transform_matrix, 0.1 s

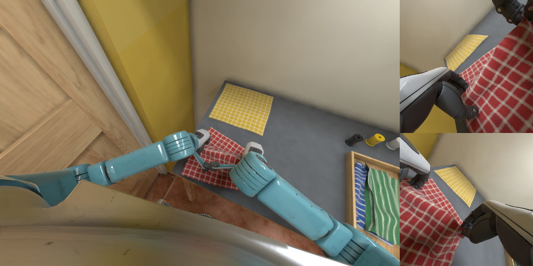R 360 -80 857, 0 -10 -100, 98 -21 2, 0, tips 12 48 121, 20 54 124, 4 57 125. L 402 89 796, 2 0 -100, -98 21 -2, 42, tips 15 -18 124, 21 -75 125, 4 -76 125. Base. Camera 128 19 1366, 51 15 -85, 27 -96 0
right matrix: 0.206 0.978 0.003 0.360 0.974 -0.205 -0.099 -0.080 -0.097 0.024 -0.995 0.857; gripper: 0.000; thumb: 0.012 0.048 0.121; index: 0.020 0.054 0.124; middle: 0.004 0.057 0.125
left matrix: -0.208 -0.978 0.017 0.402 -0.978 0.208 -0.005 0.089 0.001 -0.017 -1.000 0.796; gripper: 0.042; thumb: 0.015 -0.018 0.124; index: 0.021 -0.075 0.125; middle: 0.004 -0.076 0.125
base: 0.000 0.000 0.000

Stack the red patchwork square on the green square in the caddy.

right thumb: 0.019 0.073 0.107; index: 0.020 0.035 0.115; middle: 0.004 0.046 0.119
left matrix: -0.208 -0.978 0.017 0.402 -0.978 0.208 -0.004 0.089 0.001 -0.017 -1.000 0.795; gripper: 0.040; thumb: 0.015 -0.021 0.124; index: 0.021 -0.073 0.125; middle: 0.004 -0.075 0.125
